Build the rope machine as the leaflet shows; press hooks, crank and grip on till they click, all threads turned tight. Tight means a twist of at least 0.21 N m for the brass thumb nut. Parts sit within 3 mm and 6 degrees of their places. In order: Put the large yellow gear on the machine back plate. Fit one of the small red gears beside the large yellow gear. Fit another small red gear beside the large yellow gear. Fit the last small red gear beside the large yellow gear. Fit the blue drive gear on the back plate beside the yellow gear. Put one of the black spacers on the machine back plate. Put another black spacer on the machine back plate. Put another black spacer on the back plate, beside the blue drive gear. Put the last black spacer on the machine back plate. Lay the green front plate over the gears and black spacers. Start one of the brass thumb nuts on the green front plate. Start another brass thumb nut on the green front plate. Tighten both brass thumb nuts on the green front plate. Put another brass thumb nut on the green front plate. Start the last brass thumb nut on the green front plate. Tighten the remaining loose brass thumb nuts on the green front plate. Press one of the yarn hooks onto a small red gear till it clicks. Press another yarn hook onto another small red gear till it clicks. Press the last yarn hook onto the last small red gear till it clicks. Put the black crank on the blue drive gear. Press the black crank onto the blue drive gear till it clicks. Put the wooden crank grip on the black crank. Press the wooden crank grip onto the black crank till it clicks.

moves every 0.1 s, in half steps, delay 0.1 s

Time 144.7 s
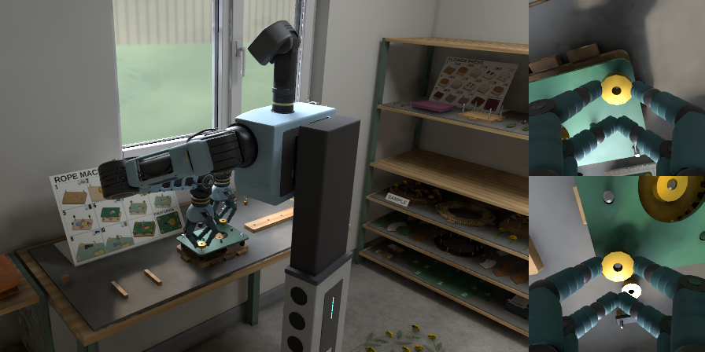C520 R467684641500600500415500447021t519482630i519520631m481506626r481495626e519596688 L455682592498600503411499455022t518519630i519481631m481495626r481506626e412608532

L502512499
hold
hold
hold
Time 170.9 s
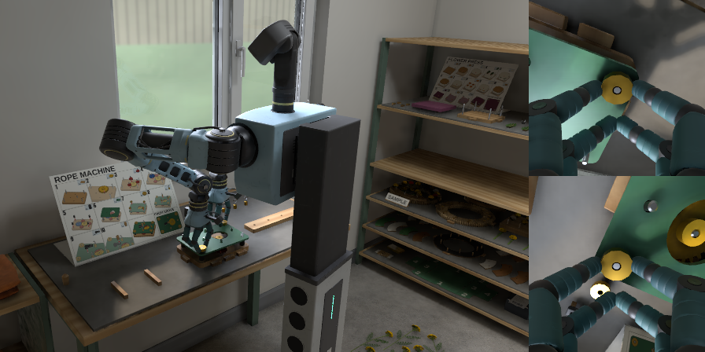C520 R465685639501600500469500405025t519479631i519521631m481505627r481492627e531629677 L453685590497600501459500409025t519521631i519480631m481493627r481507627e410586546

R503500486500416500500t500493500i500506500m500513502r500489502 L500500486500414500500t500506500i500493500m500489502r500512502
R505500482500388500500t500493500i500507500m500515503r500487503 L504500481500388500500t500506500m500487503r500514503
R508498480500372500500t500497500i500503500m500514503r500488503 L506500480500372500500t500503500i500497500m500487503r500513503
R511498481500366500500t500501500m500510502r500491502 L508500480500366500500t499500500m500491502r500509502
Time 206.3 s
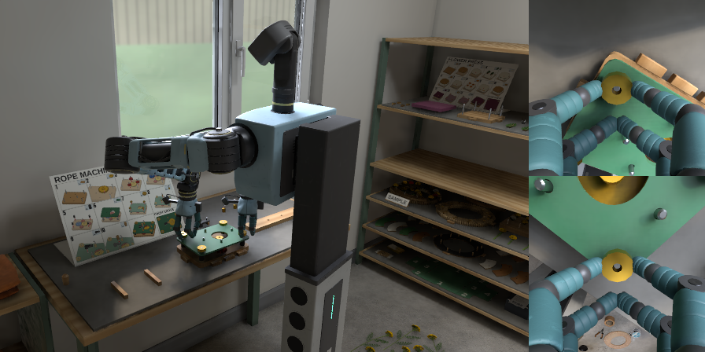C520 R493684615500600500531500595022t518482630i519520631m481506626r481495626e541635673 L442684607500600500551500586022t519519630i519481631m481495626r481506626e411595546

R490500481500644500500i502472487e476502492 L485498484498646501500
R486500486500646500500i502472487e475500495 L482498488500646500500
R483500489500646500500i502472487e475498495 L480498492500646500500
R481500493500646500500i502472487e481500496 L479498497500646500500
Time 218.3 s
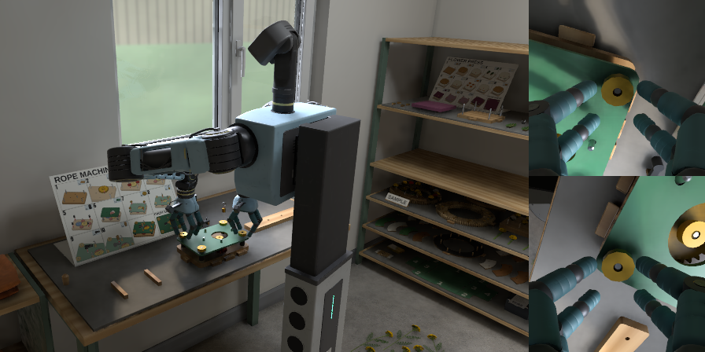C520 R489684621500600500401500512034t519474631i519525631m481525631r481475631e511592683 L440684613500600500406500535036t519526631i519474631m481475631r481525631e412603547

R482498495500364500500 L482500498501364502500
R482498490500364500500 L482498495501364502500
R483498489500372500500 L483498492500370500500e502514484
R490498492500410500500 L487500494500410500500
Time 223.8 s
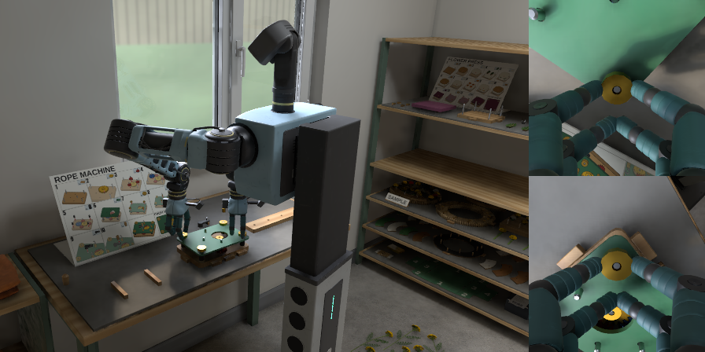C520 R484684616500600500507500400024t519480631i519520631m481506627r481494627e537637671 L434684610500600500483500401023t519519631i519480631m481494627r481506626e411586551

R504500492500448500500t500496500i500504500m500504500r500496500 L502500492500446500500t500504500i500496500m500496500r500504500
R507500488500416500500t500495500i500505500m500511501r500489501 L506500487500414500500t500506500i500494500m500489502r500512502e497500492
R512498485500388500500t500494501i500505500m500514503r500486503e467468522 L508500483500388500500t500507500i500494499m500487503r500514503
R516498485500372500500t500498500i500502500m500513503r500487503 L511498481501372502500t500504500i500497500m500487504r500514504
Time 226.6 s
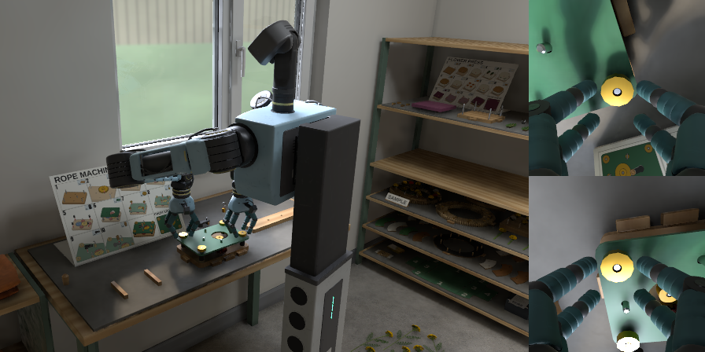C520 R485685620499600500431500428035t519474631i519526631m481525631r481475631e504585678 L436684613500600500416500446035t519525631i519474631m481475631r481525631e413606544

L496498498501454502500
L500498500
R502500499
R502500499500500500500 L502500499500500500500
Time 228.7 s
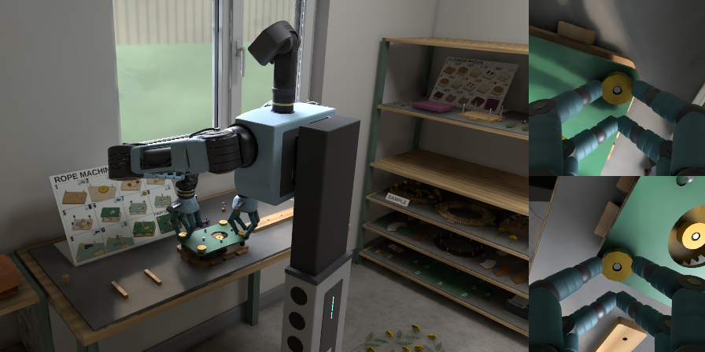C520 R491685620500600501414500551021t518482630i519519631m481505627r481494627e515599685 L442685613500600500428500570022t519519630i519481631m481495626r481506627e412600548

R514500481500646500500 L510498479500646500500
R510500479500646500500 L506498477500646500500
R506500477500646500500 L502498477500646500500e495474496
R502500477501646502500 L495498477500644500500e495470496
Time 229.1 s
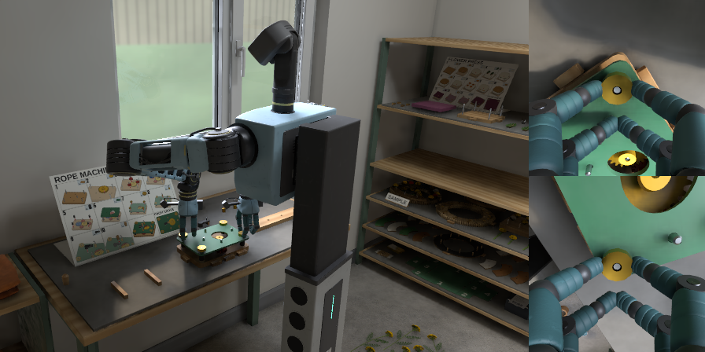C520 R493685617501600500485500599021t518482630i519519631m481504627r481494627e520609684 L443685609501600500509500600022t519519630i519481631m481495626r481506627e411596547

R497500478501646502500 L491498479501646502500
R493500478501644502500 L486498483501646502500
R488500482498644501500 L484498487500646500500
R486500486498646501500 L482498490498644501500
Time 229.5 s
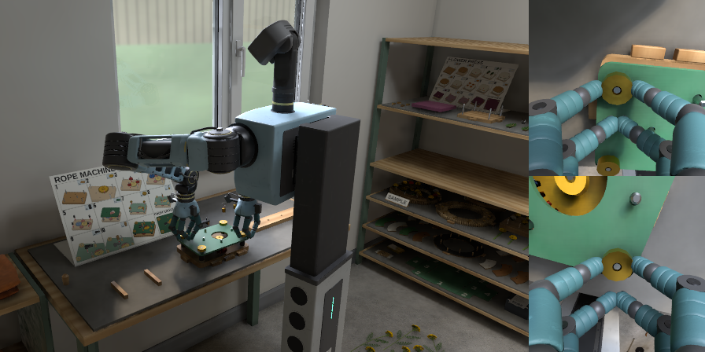C520 R492685614501600501568499574021t518482630i519519631m481504627r481494627e523619681 L441685605500600500583500556022t519519630i519481631m481495626r481506627e410592546

R482500490498646501500 L481498496500644500500
R481500493501646502500e520542480 L479498502500646500500e500478507
R480500499501644502500 L480498506500646500500e502478513
R481500503501644502500 L482498509501646502500e503484515
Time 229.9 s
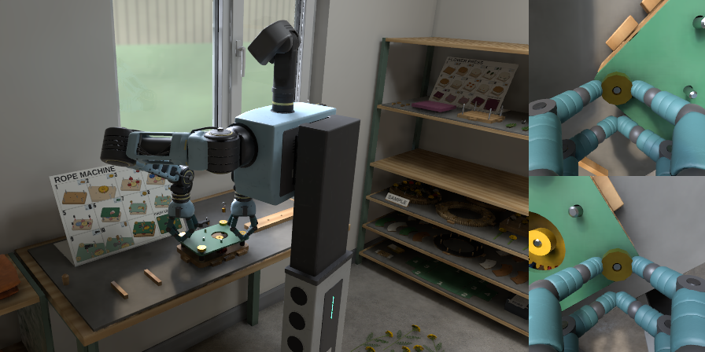C520 R488685612501600500600499494021t518482630i519519631m481504627r481494627e527627677 L437685605501600500596499471022t519519630i519481631m481495626r481506627e410588546

R482500509500646500500 L486498514501646502500e503486519
R484500513500646500500 L489498517500646500500
R489500517501646502500 L494498520500646500500
R492500517501638502500 L497498521500638500500
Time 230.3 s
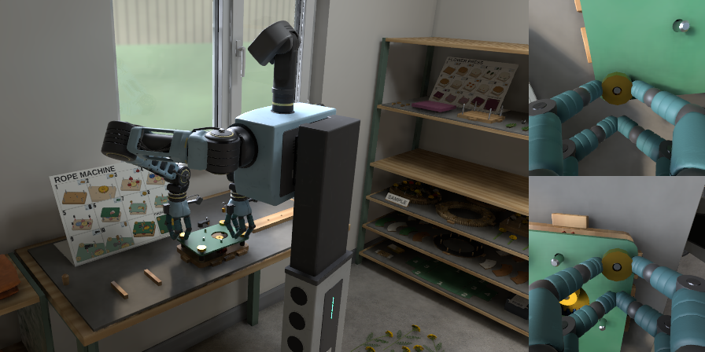C520 R485685614501600499558499418021t518482630i519519631m481504627r481494627e533634673 L434685608500600500538500407022t519519630i519481631m481495626r481506627e411586549

R497500514501600502500 L500498514501600502500
R500500507501556502500 L503498508501556502500
L502498503
L503498501500506500500
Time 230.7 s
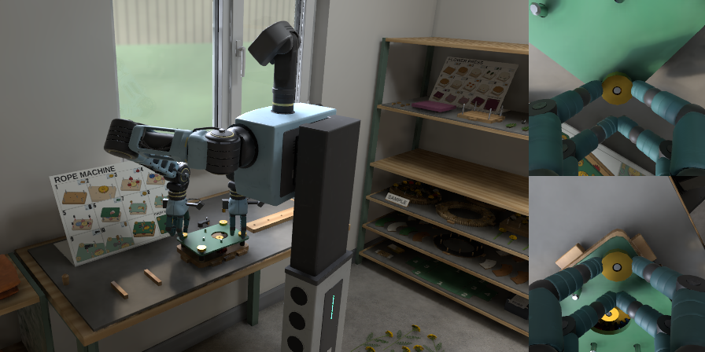C520 R484685616500600500506500400021t518482630i519519631m481504627r481494627e537637671 L434685610500600500483500402022t519519630i519481631m481495626r481506627e411586551

hold
hold
R501500497500496500500t500514495i500477490m500487493r500513493 L502498499500496500500t500486495i500522491m500512494r500488494
R501500497500490500500t500505499i500492498m500495498r500505498 L501498497500490500500t500495499i500508498m500504498r500496498
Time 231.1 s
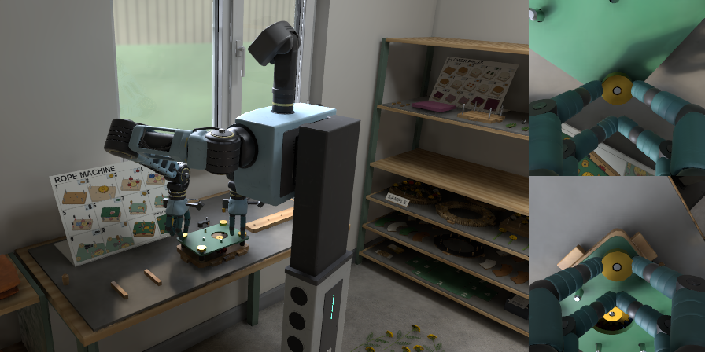C520 R484685616500600500505500400021t518481630i519519631m481505627r481494627e537637671 L434685610500600500482500402022t519519630i519481631m481495626r481506627e411586551

R503500493500470500500t500499500i500501500m500501500r500499500 L501498494500470500500t500501500i500499500m500499500r500501500
R503500491500448500500t500497500i500503500m500503500r500497500 L502498492500446500500t500503500i500497500m500497500r500503500
R508500487500414500500t500495500i500505500m500505500r500495500 L506500487500414500500t500505500i500495500m500495500r500505500
R512500485500388500500t500493500i500507500m500515502r500487502 L508500483500388500500t500506500i500493500m500486503r500512502e495500489
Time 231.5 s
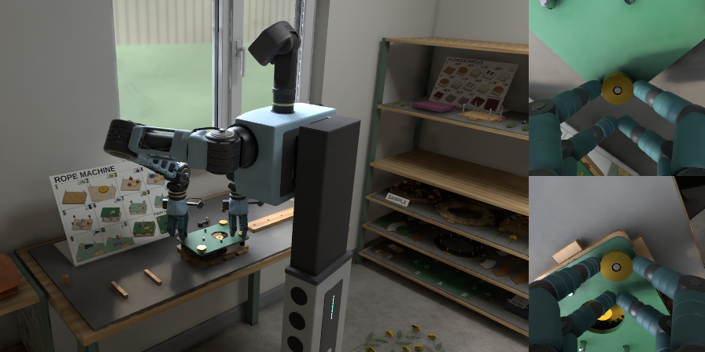C520 R484685615500600500534500406028t519478631i519522631m481508628r481491628e534635672 L434685609500600500511500401029t519523631i519478631m481493627r481509627e411586550

R514498486500372500500m500516503r500486503 L511500481500372500500t500506500i500496500m500485503r500513503
R516498487500366500500t500499500i500502500m500514502r500488502 L512498482500366500500t500501500m500486503r500512503
R519498490500364500500m500508501r500492501e470456524 L516498485500364500500m500491502r500508502
R520498494500364500500 L518498488500364500500r500505501
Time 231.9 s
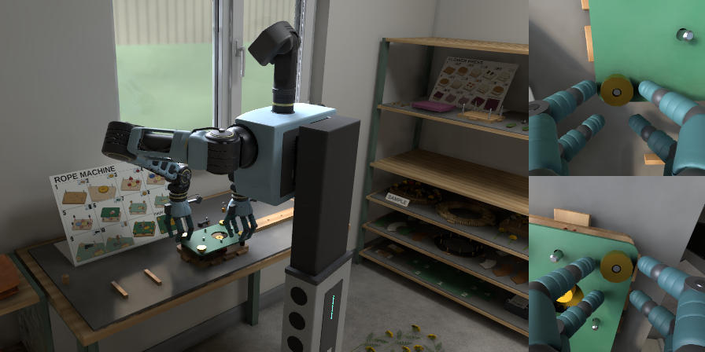C520 R487685613500600500591500459037t519474631i519527631m481523630r481477630e529629676 L436685606500600500579500439036t519527631i519474631m481478630r481522630e410587548

R521498498499364498500i500499500m500502501r500497501 L519500492500364500500m500497501
R520500501499364498500 L521500496500364500500
R519500504499364498500 L522500500500364500500
R519500507500364500500m500501500 L521500503500364500500
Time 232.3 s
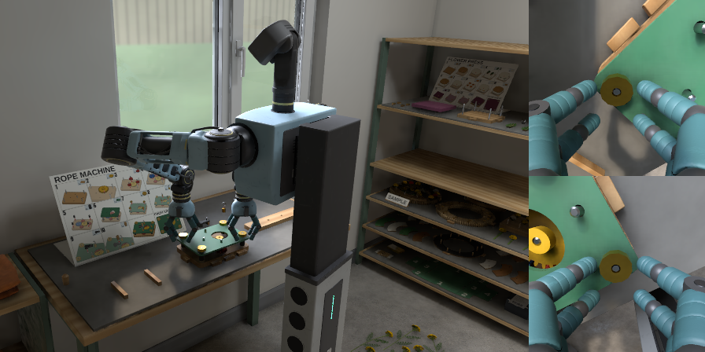C520 R490685613500600500592500540035t519474631i519526631m481525631r481474631e525621680 L439685605500600499599500517036t519526631i519474631m481475631r481525631e410591546

R517498511500364500500 L517500508501362502500
R514498514500364500500 L517498511501362502500e502518503
R509498518500364500500 L514498514501364502500e505520511
R505500518500366500500 L511498517500364500500e504516509
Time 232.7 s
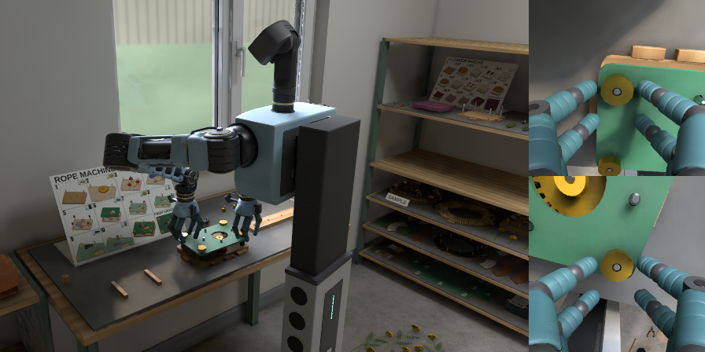C520 R493685615500600500532500595035t519474631i519526631m481526631r481474631e522613683 L442685607500600500553500585036t519526631i519474631m481475631r481525631e411594547

R500500519500366500500 L507500517500364500500
R498498518500364500500 L502500518500364500500
R494498516502364499500e472444504 L498500518500364500500
R492498513502364499500e469444501 L494498516501364502500
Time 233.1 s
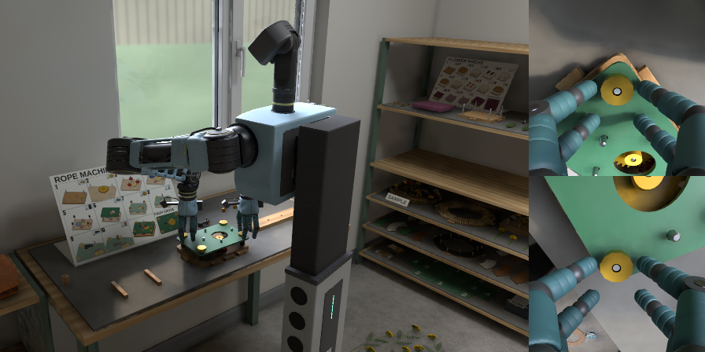C520 R492685619500600500451500587035t519474631i519526631m481526631r481474631e518604685 L442685610500600500473500596036t519526631i519474631m481475631r481525631e412598548

R488500510502364499500e464446493 L492498513501364502500
R485500510499364498500e467448490 L488498510501364502500
R483500507500364500500e464448485 L487500509502364499500
R482498502500364500500e466452484 L483500507502364499500
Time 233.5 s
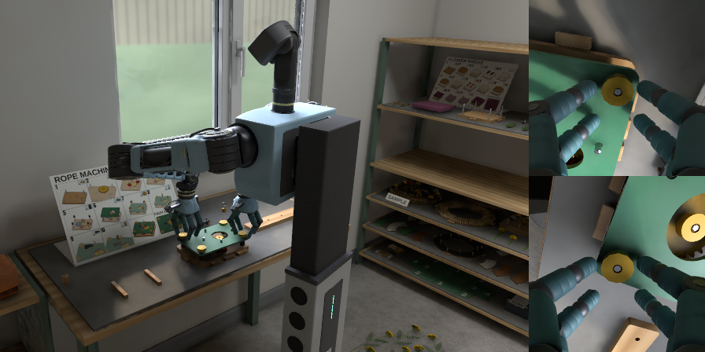C520 R489685621500600500403500523035t519475631i519526631m481526631r481474631e512594684 L440685613500600500410500545036t519526631i519474631m481475631r481525631e412602547

R483498497500364500500e461452478 L482500502500364500500
R484498494502364499500 L483498499500364500500
R483498492500364500500 L482500495500364500500
R485500491500372500500 L483500492501372502500
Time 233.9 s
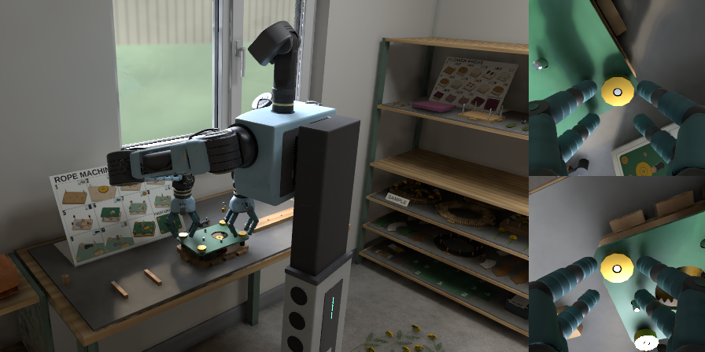C520 R486685620499600500418500443035t519475631i519526631m481526631r481474631e505586680 L437685613500600500407500463036t519526631i519474631m481475631r481525631e413605545

R490500492500410500500 L488500493500410500500e501506490
L496498498500454500500e501500497
R501498497
R502498499500498500500
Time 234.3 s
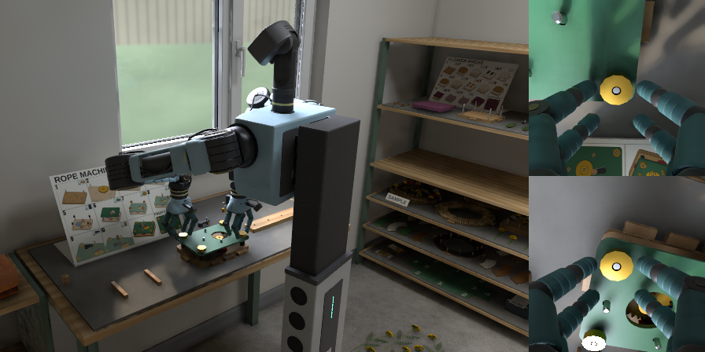C520 R485685619499600500446500416035t519475631i519526631m481526631r481474631e502583677 L435685613500600500429500430036t519526631i519474631m481475631r481525631e413606543

L502500499
R502500499
hold
hold
R503500501500504500500t500511500i500488500m500488500r500512500 L503498501500504500500t500489500i500512500m500511500r500489500
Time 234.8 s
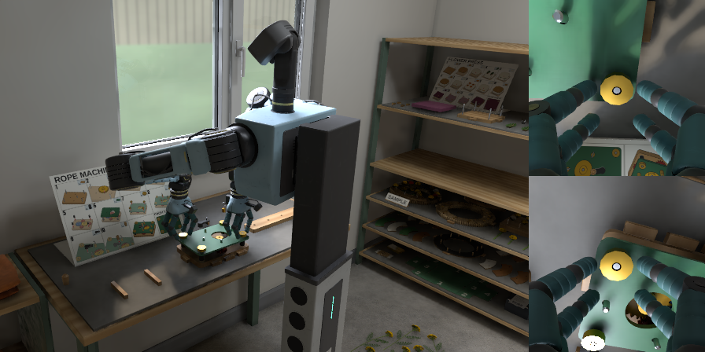C520 R485685619499600500446500416035t519475631i519526631m481526631r481474631e502583677 L435685613500600500428500430036t519526631i519474631m481475631r481525631e413606543

R503498501500508500500t500506499i500490498m500490498r500511498 L503498501500508500500
R503498501500510500500t500503500i500496500m500496500r500504500 L503498501501510502500t500497500i500503500m500502500r500498500
R503498501500514500500t500499500m500495500r500505500 L503498501501514502500t500494497i500511495m500510496r500491496
R505500504500532500500t500508498i500488496m500491497r500510497 L507500503500532500500t500484492i500527487m500523488r500478488
